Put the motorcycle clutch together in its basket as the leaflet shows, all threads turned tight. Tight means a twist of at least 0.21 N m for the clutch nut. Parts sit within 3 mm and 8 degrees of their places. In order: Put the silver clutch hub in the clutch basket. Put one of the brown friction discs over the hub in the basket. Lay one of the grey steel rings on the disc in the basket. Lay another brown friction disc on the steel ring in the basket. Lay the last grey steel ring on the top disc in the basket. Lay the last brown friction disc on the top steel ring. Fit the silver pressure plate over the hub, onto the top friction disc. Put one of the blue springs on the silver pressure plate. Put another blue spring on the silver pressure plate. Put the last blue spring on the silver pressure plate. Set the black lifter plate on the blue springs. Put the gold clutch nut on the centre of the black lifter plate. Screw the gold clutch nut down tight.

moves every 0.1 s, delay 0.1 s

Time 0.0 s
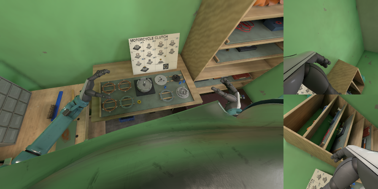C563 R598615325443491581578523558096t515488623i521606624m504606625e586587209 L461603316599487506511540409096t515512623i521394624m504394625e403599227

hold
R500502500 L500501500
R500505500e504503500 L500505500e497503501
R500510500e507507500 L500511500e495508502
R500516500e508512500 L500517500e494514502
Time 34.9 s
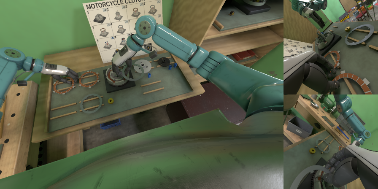C563 R476603334495600498406495467008t514535624i524559625m506558625e565575317 L404624335510599503405510471017t515469624i524437625m506437625e393568263

R453489514501501499500
R461497513
R471504510 Lt499500500
R484517506501500500500
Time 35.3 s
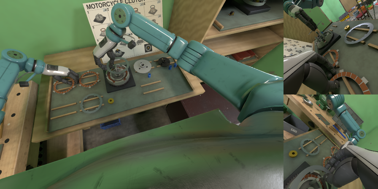C563 R458599340497600499406496467008t514535624i524559625m506558625e545567320 L404626335510599503405510470017t516469624i524437625m506437625e394569264

R495527502 L500501500
R500530500
R501526500
R500516500
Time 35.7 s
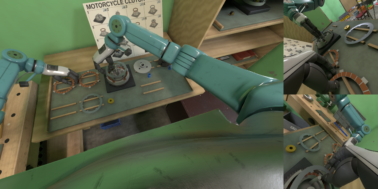C563 R456609341497600499406497467008t514535624i524559625m506558625e540570318 L404626335509600503405510470017t516469624i524437625m506437625e394569263

hold
Lt498501501
R500500500
hold
R500501500t502521492i498490497m499489495
R500503501500501500500t502520492i498491497m499490495
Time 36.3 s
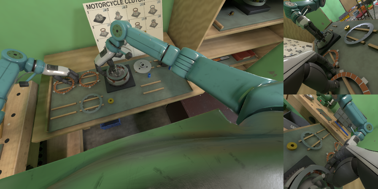C563 R456612341497600499406497467008t514535624i524559625m506558625e540571317 L404626335509600503405510470016t515469625i524437625m506437625e394569264

R500504501t501510497i499495499m500495498 Lt499494499i500503500m500505500
Rt500501500i500500499m501500500
Rt500499500i500501500m500501500 Li500503500
Rt500499500i500502500m500502500 L500501500t500496500i500504500m500505500
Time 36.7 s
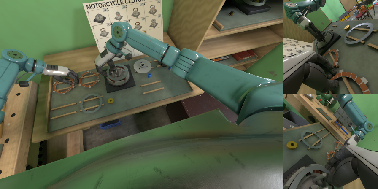C563 R456613341496600499405496468010t514534624i524559625m506559625e540572316 L404626335509600503405510470010t515465624i524439625m506441625e394569263

Rt500496500i500505500m500505500 Lt500501500m500501500
Rt500495500i500504500m500505500 Li500504500
Lt500498499i500499500m500502499
Rt501498500 Lt501491498i499502499m500505498
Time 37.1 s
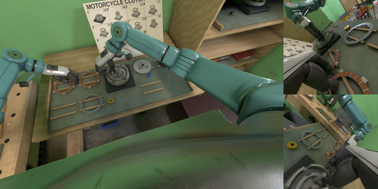C563 R456613341496600499405496468014t514532624i523562625m506562625e540572317 L404626335509600503405510470007t515464624i524442625m506442626e394569264

Lt502484495i499505498m499508497
Lt502481493i498508497m499509496
R500495500 L500498500
R500485500 L500493500t502484494m500509496
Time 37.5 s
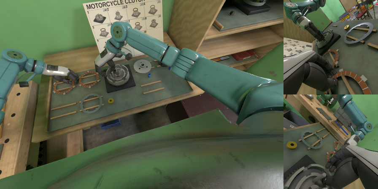C563 R456613341497600499405497468019t515530624i523563625m506564625e540572316 L404626335509600503405510470004t515462624i524442625m506443625e394569263

R500474500 L500487500
R501466500 L500484500t501484494
R505469503501500500500 L501487500
R513480507503500501500e515491507
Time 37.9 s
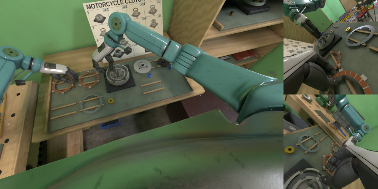C563 R456603341496600500405496468019t515530624i523564625m506564625e541568318 L404622335509600503405510470004t516462624i523442625m507443625e393568262

R525492512505500502500 L500499500
R537499518507501503500
R543505522508501503500
R545511523508501503500
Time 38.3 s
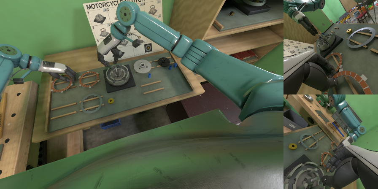C563 R465598346494600507405496468019t515530624i523564625m506564625e551567321 L404620335510599503405510470004t515462624i523442625m507443625e392568262

R545516522508500503500
R544520522509500504500
R543522522509501503500
R542523521508501503500
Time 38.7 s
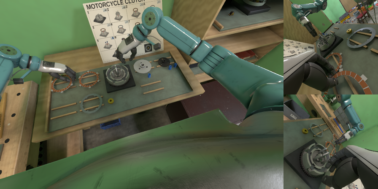C563 R484604356489598519405495469019t515530624i523564625m506564625e568572318 L404620335510599503405510470004t515462624i523442625m507443625e392568262

R537520519507501503500
R530516515506501502500
R520511510504500501500
R509505505
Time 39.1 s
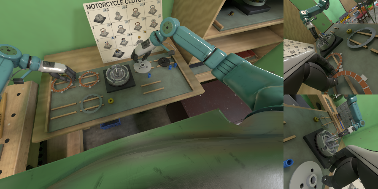C563 R498612363485595528405494469019t515530624i523564625m506564625e580575313 L404620335510599503405510470004t515462624i523442625m507443625e392568262

R502501501
hold
hold
Lt500484494
hold
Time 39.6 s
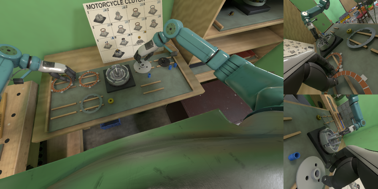C563 R501614365485594531405495469019t515530624i523564625m506564625e581575312 L404620335510599503405510470004t515462624i523442625m507443625e392568262

R499500500
hold
R499500500
hold
hold
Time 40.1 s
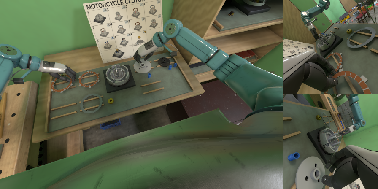C563 R501614365485594531405495469019t515530624i523564625m506564625e581575312 L404620335510599503405510470004t515462624i523442625m507443625e392568262

hold
Rt500499500i500503501
Rt500490502i500513503m499492494
Rt500475502i498525503m499481477
Rt500468501i494531500m500480461
Rt500468497i494529496m501489458
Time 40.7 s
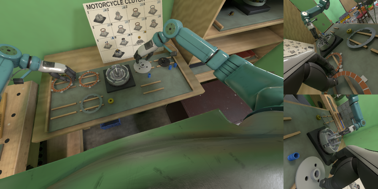C563 R501613365485594531405495469030t515520626i523576628m505555617e581575312 L404620335510599503405510470004t515462624i523442625m507443625e392568262

Rt500479496i494518495m501497475
Rm500499490
Rm500500495
hold
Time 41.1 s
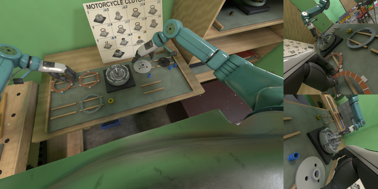C563 R501614365485594531405495469070t515489623i516605624m506543578e581575312 L404620335510599503405510470004t515462624i523442625m507443625e392568262

hold
hold
hold
Rt500511501i499487502 L513493503500498500500
Rt500516501i499481502 L527487507500495500500e496502494
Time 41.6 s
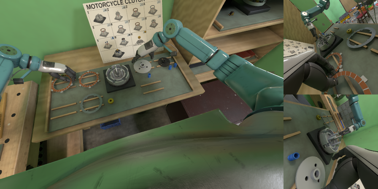C563 R501614365485594531405495469071t515488623i516605623m506543574e581575312 L404620335510599503405510470004t515462624i523442625m507443625e392568262

Rt500516501i500482502 L540481510500492501500
Rt500514500i500486500 L547478511500491501500t499484494i500507498m498510495
Rt500514500i500488500 L551476512500490500500
Rt500513500i500490500 L552475512500490500500
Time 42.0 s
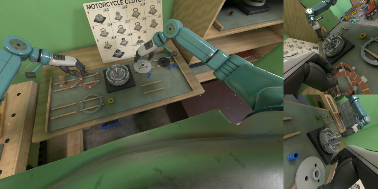C563 R501614365485594531405495469041t515507624i515583625m506543574e581575312 L421612339508600504409509460004t514462624i524443625m506443625e391569260

Rt500506500i500496500 L552475513500490500500
Rt500499500i500499500 L551476513500489500500
Rt500502500i500499500 L552477513500489500500
Ri500495500 L553480512500490500500e518494520
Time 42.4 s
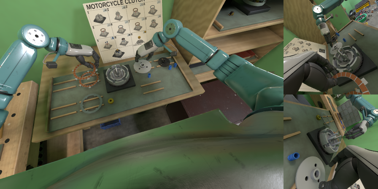C563 R501614365485594531405495469030t515515624i515577625m506543574e581575312 L443602345506600505416508446004t514462624i524443625m505443625e395569265

Rt501511499i501488498m500500497 L555485513500489501500e522494522
Rt500501500i500499500m500500501 L555492513500489501500
Rt500500501i500503500m500500501 L550499512500489500500
Rt499497501 L542505510500491500500
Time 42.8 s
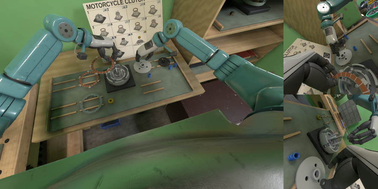C563 R501613365485594531405495469021t516521624i516571625m506543573e581575312 L465597350504600506425507434004t514462624i524443625m505443625e405567274

Rt500499500 L526519506500494500500
L512531503
L503535501
L501529500t502484495m500509496
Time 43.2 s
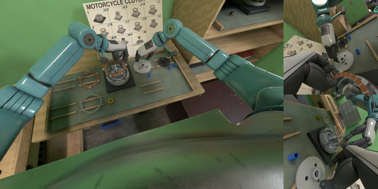C563 R501613365485594531405495469025t515519624i515575625m506543574e581575312 L475606353504600505430506429004t514462624i524443625m505443625e413570277

L500518500
hold
hold
hold
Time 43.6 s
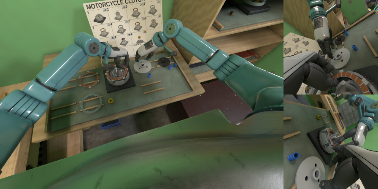C563 R501613365485594531405495469025t515519624i515575625m506543574e581575312 L475612353504600506430507429004t514463624i524443625m505443625e415573276

L499501500498498501500
L500503501496496502500
L500502501496496502500
hold
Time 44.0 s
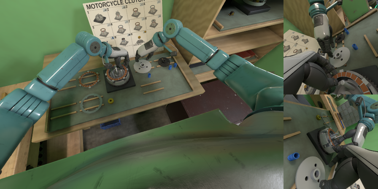C563 R501613365485594531405495469025t515519624i515575625m506543574e581575312 L475612353502600503432504427004t514463624i524443625m505443625e416573276

hold
hold
L500500500499501500500
L501501501497501500500t501487495i498505498m500507497
Lt500496498i499502499m500502499
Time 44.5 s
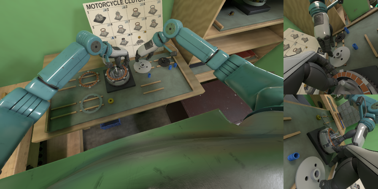C563 R501613365485594531405495469025t515519624i515575625m506543574e581575312 L475613353502600501433502426004t514463624i524443625m505443625e416572277

Lt500501500i500499500m500499500
Lt500501500
Lt500501500i501498500m500498500
Lt500502500i500497500m500497500
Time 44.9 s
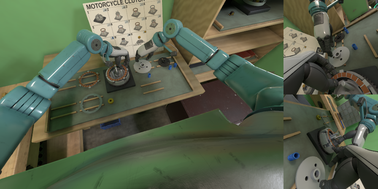C563 R501613365485594531405495469025t515519624i515575625m506543574e581575312 L475613353502600499433500426008t514465625i524442625m505442625e417572278

Lt500503500i500496500m500496500
Lt501504500
hold
Lt501501500m501499500
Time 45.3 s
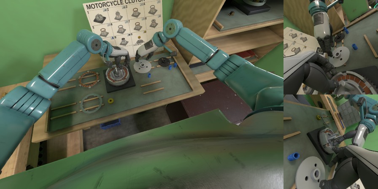C563 R501613365485594531405495469025t515519624i515575625m506543574e581575312 L475613353502600499433500426014t514468625i524439625m506438625e417572278

L500498500
L500489500
L499479500t500502500i499497501m500498500
L499470499
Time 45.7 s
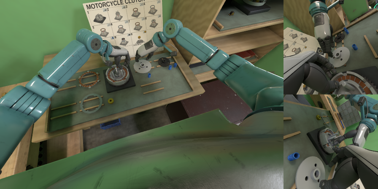C563 R501613365485594531405495469025t515519624i515575625m506543574e581575312 L475611353502600499433500426016t515469625i524438625m506438625e417571278

L498467497500501500500m500498500
L494475489502504500500i500499500
L488487479504507501500
L480498467506510502500e465506477
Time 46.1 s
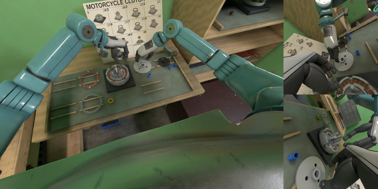C563 R501613365485594531405494469025t515519624i515575625m506543574e581575312 L474600352502600499432501427020t515471625i523435626m506436625e414567279

L474504459508513502500
L473511455508515502500
L473517455508515502500
L474522456508514502500
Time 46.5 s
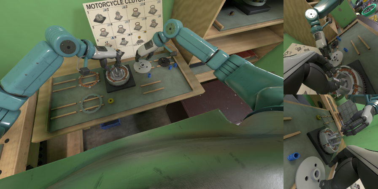C563 R501613365485594531405494469025t515519624i515575625m506543574e581575312 L464600336499599511420506441020t515471625i524435626m506435625e398571266

L474525457508514502500
L475526458507514502500
L476525460507513502500
L480521467506511502500
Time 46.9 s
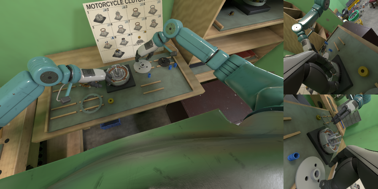C563 R501613365485594531405494469025t515519624i515575625m506543574e581575312 L454610318500597523409509459020t515471625i524435626m506435625e385574246

L484516475504508501500
L492509487502505501500
L497504495
hold
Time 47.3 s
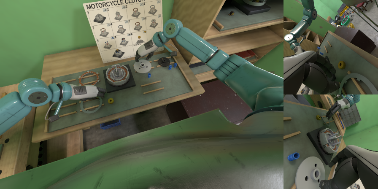C563 R501613365485594531405494469025t515519624i515575625m506543574e581575312 L447616308501595530405510471020t515471625i524435626m506435625e379572233

L500500500
hold
L500503501496501499500
L500509502489502498500
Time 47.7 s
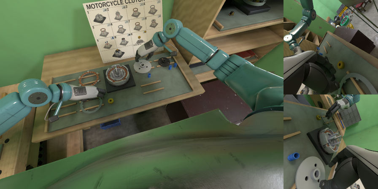C563 R501613365485594531405495469025t515519624i515575625m506543574e581575312 L447617307501595530405510472020t515471625i524435626m506435625e379572233

L500513503483503497500
L500514504481504496500
L500514503485504497500
L500515501492502498500
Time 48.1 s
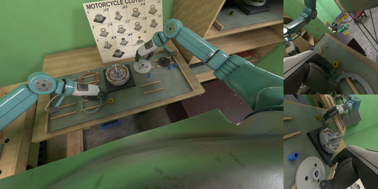C563 R501613365485594531405495469025t515519624i515575625m506543574e581575312 L447622308507600507404508474020t515471625i524435626m506435625e382573240

L500512500
L500506499499500500500
hold
hold
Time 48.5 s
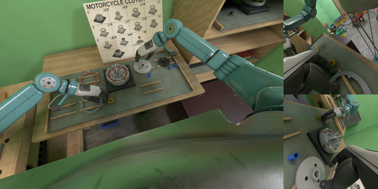C563 R501613365485594531405495469025t515519624i515575625m506543574e581575312 L447626308508600502403508475020t514470624i524435626m506435625e384575242

Lt501497500i500504500m500503500
Lt501495500i500506500m500505500
Lt501495500i500506500m500505500
Lt500495500i500506500m500506500
Lt500499500i500502500m500501500
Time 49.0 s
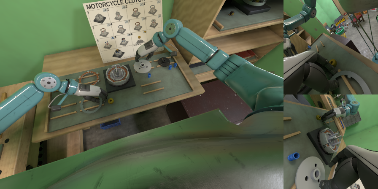C563 R501613365485594531405495469025t515519624i515575625m506543574e581575312 L447626308508600502403508475013t515467625i524440626m506439626e384575242

Lt501490497i499505498m500504498
Lt502481493i498509496m499507496
Lt503477490i498511495m499510494
Lt502477490i498512495m499510495
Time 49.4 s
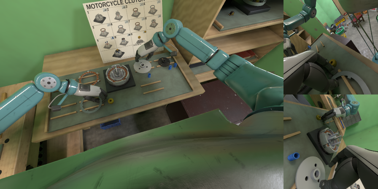C563 R501613365485594531405495469025t515519624i515575625m506543574e581575312 L447626307508600502403508475009t515466624i524441626m506441625e384575242

L500495501t502478491
L500489501
L500485500
L500486500
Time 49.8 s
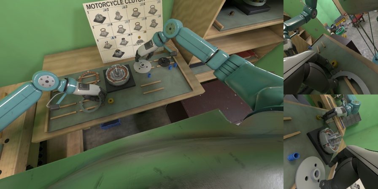C563 R501613365485594531405495469025t515519624i515575625m506543574e581575312 L447623308508600502403508475008t515465624i524442625m506442625e384574243

L500491500
L500496500
hold
hold
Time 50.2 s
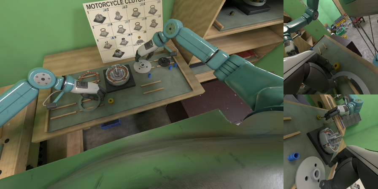C563 R501613365485594531405495469025t515519624i515575625m506543574e581575312 L447620308508600502403508475008t515465624i524442625m506442625e383573243

hold
L506494508
L513487517
L521479527500499501500
L525475533
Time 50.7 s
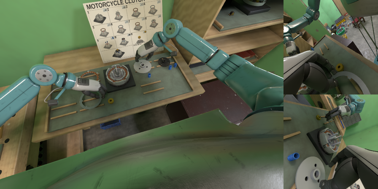C563 R501613365485594531405495469025t515519624i515575625m506543574e581575312 L450617311508600502403508475008t515465624i524442625m506442625e385573247

L528472535500499501500
L528472536499498501500e525486541
L529473536e527483540
L529476537500499501500
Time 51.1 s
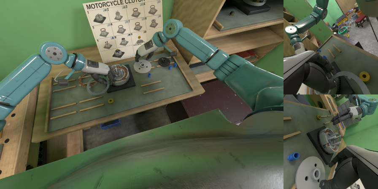C563 R501613365485594531405495469025t515519624i515575625m506543574e581575312 L460607325506600501404506473008t515465624i524442625m506441625e394569263

L530482538500499502500
L530489538500498501500
L526497532
L518504523501499501500
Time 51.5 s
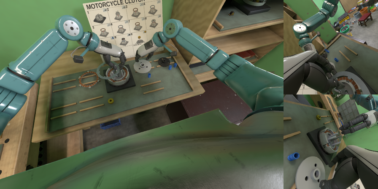C563 R501613365485594531405495469025t515519624i515575625m506543574e581575312 L473599341505600500404504472008t515465624i524442625m506441625e409563278

L509516513
L503527505
L500531501
L500526500
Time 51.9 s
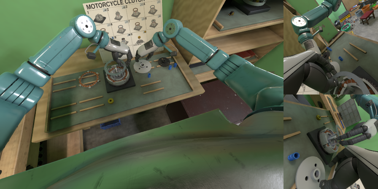C563 R501613365485594531405495469025t515519624i515575625m506543574e581575312 L478605348504600500404504471008t515465624i524442625m506441625e417564282

L500515500
hold
L500500500
hold
